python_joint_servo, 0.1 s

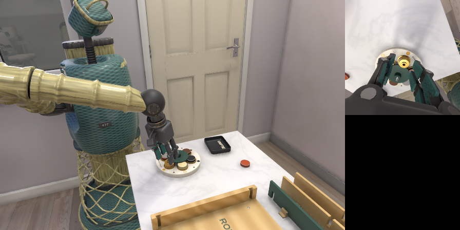R joints 120 13 71 108 124 62 138, 563 196 82, -11 19 -98, -83 -56 -2, 46. Torso joints 408. Camera 1235 9 574, -86 28 -43, 33 94 -6
arm.servo_j([2.099, 0.225, 1.241, 1.882, 2.159, 1.074, 2.413])
arm.gripper.move(0.046)
torso.move(0.408)

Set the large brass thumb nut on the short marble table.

arm.servo_j([2.070, 0.271, 1.242, 1.907, 2.175, 1.024, 2.435])
